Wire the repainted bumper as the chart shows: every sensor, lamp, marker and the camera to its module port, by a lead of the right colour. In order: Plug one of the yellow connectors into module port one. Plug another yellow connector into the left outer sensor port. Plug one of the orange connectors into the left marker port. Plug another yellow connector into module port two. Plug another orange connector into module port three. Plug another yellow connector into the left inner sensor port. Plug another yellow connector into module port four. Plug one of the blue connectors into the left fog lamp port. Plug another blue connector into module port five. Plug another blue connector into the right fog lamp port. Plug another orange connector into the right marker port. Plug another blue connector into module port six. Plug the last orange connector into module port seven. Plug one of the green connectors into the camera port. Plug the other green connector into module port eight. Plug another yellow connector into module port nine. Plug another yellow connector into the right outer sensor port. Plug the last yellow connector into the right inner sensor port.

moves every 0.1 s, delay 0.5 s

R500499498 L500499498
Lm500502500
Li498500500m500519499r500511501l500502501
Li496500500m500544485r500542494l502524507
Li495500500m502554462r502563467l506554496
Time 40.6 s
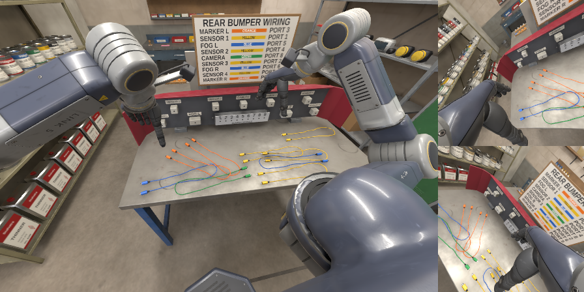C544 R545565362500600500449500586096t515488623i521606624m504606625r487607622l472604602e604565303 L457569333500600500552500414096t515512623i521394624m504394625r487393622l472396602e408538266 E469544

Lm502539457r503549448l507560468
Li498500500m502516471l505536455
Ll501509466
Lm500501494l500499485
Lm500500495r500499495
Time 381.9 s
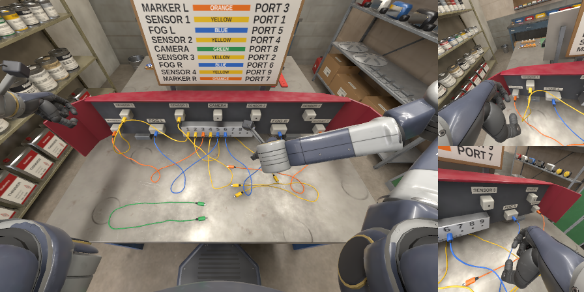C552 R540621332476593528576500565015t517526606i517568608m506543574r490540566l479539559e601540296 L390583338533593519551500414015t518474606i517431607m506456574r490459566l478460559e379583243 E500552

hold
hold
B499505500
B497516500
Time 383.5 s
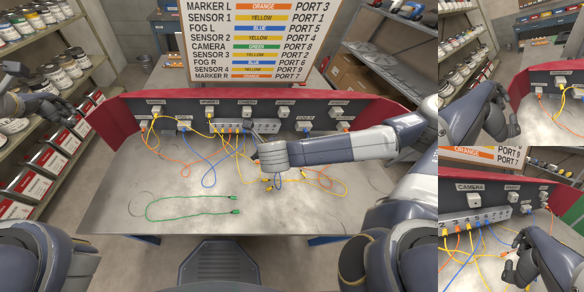C552 R541621333476593528576500564015t517526606i517568608m506543574r490540566l479539559e605548296 L390583338533593519551500414015t518474606i517431607m506456574r490459566l478460559e379583243 E500552

hold
hold
hold
hold
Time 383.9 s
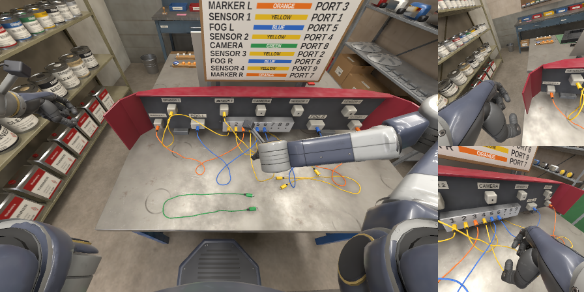C552 R541621333476593528576500564015t517526606i517568608m506543574r490540566l479539559e606548295 L391583338533593519551500414015t518474606i517431607m506456574r490459566l478460559e380583243 E500552

hold
hold
hold
R506502501500497500500
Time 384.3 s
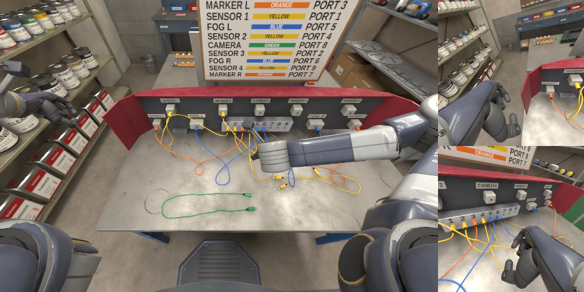C552 R540621333475593528576501564015t517526606i517568608m506543574r490540566l479539559e603548295 L390583338532593519550500414015t518474606i517431607m506456574r490459566l478460559e378583243 E500552

R512505504500493500500
R523509508500487500500
R533513511500482500500
R541517514501477501500
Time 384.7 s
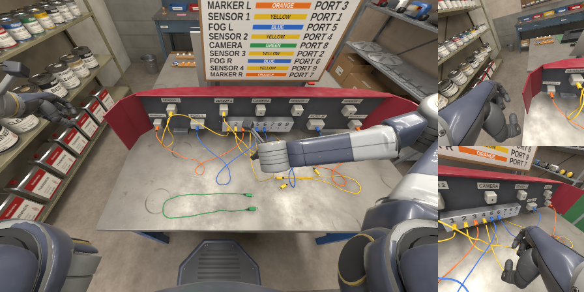C552 R540621333476593528576500564015t517526606i517568608m506543574r490540566l479539559e604548296 L390583338533593519551500414015t518474606i517431607m506456574r490459566l478460559e379583243 E500552

R545521516501474501500
R545523516500474500500e520499459
R542524515500475500500e513504472
R535525513501479500500e506506488
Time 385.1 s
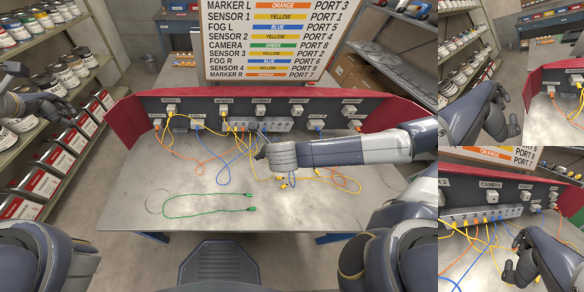C552 R545623335473593525569501572015t517526606i517568608m506543574r490540566l479539559e611546289 L390583338533593519551500414015t518474606i517431607m506456574r490459566l478460559e379583243 E500552

R526524510501484500500e501506501
R515522505501491500500e501511504
R507519502501496500500e501517504
R502514500
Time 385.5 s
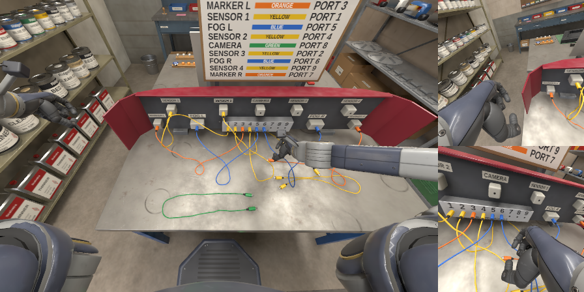C552 R563632341466593514539501592015t517526606i517568608m506543574r490540566l479539559e622543269 L390583338533593519551500414015t518474606i517431607m506456574r490459566l478460559e378583243 E500552

R500509499
hold
hold
hold
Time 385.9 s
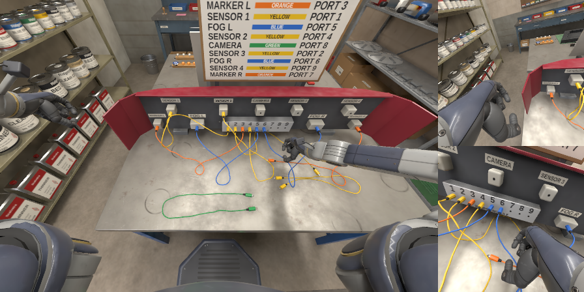C552 R574642345463593505516501599015t517526606i517568608m506543574r490540566l479539559e624546267 L390583338532593519551500414015t518474606i517431607m506456574r490459566l478460559e378583243 E500552

hold
hold
hold
R499500499
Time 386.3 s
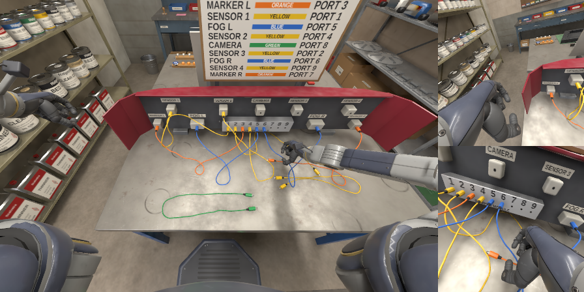C552 R574647346463593505514500599015t517526606i517568608m506543574r490540566l479539559e624551267 L390583338532593519551500414015t518474606i517431607m506456574r490459566l478460559e378583243 E500552

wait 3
R493505503
R485511506e499525506
R482515507e499533504
R484517507500499500500e497533505
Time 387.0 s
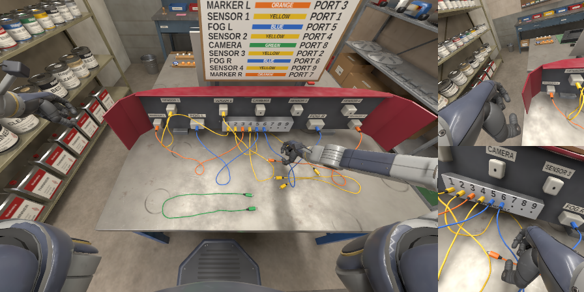C552 R574648346463593505514500599015t517526606i517568608m506543574r490540566l479539559e624551267 L390583338532593519551500414015t518474606i517431607m506456574r490459566l478460559e378583243 E500552

R490516504e497526503
R496515501
R500513499
R501512499e499517496
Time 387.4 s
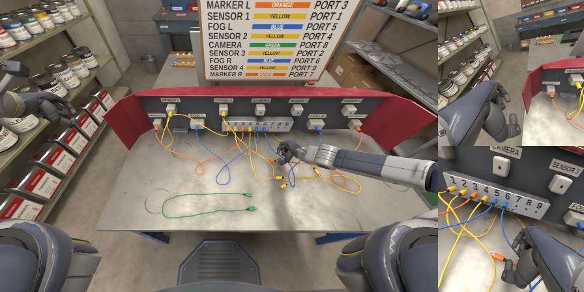C552 R570651347463593505514500599015t517526606i517568608m506543574r490540566l479539559e624556268 L390583338532593519551500414015t518474606i517431607m506456574r490459566l478460559e378583243 E500552

R501507499e499512497
Re499506499
hold
Ri499501502
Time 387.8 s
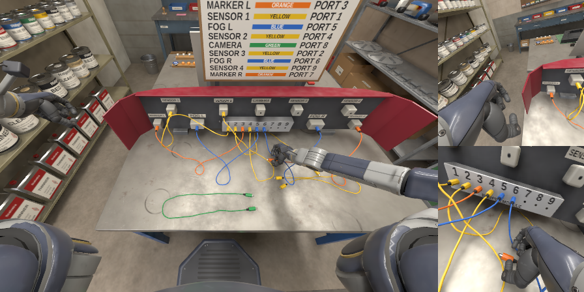C552 R566658349463593505513500599015t517526606i517568608m506543574r490540566l479539559e623568269 L390583338533593519551500414015t518474606i517431607m506456574r490459566l478460559e379583243 E500552

Rt500504500i500498502
Rt500505500i500497502
Ri500496501
Rt500503500i499501501
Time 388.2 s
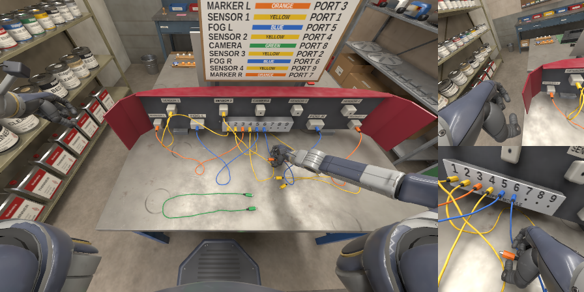C552 R566660350463593506513499599015t517526606i518568606m506543574r490540566l479539559e623572268 L390583338533593519551500414015t518474606i517431607m506456574r490459566l478460559e379583243 E500552

hold
Rt500502500
Rt500502500
Rt500502500
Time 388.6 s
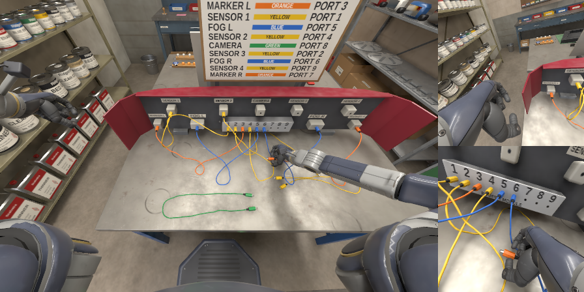C552 R566660350463593506513499599010t517529606i518566607m506543574r490540566l479539559e623573268 L390583338533593519551500414015t518474606i517431607m506456574r490459566l478460559e379583243 E500552

Rt500502500i500501501
Rt500502500
hold
hold
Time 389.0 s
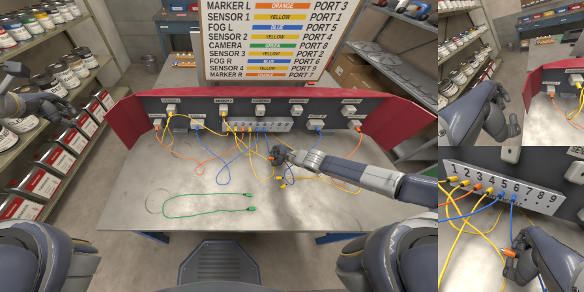C552 R566660350463593506513499599008t517532607i517567607m506543574r490540566l479539559e623573268 L390583338533593519551500414015t518474606i517431607m506456574r490459566l478460559e379583243 E500552

hold
Rt500501499
Rt500499499i500499501
Rt501505496i501493498m500500498r500501498l500500499
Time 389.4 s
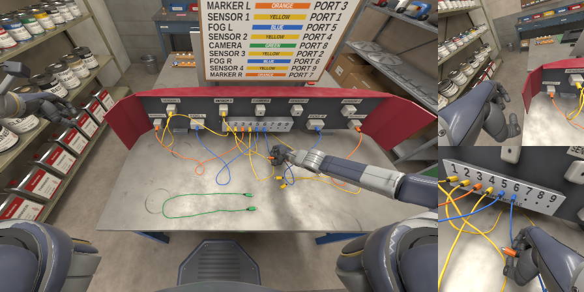C552 R566660350463593506513499599006t518534607i518567606m506543574r490540566l479539559e623573268 L390583338533593519551500414015t518474606i517431607m506456574r490459566l478460559e379583243 E500552

Rt500501500i500497501m500500501r500501500l500500501
Ri499502502r500500501
Rt500501500i500498501m500500501r500500501l501500500
Rt501509495i501490497m500500497r500500497l501500498
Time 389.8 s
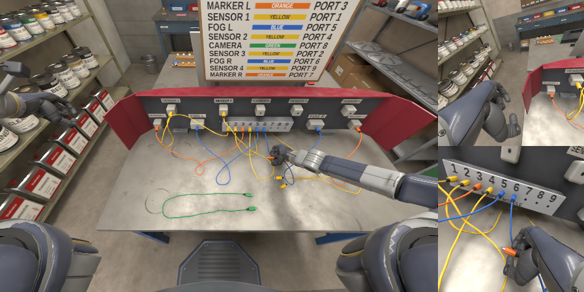C552 R566660350463593506513499599005t518535606i518567606m506543574r490540566l479539559e623573268 L390583338533593519551500414015t518474606i517431607m506456574r490459566l478460559e379583243 E500552

Rt502516490i503483492
Rt502516490i503483492m500500497r500500497l501500497
Rm500500497r500500497
R499500497m500500497l500500498
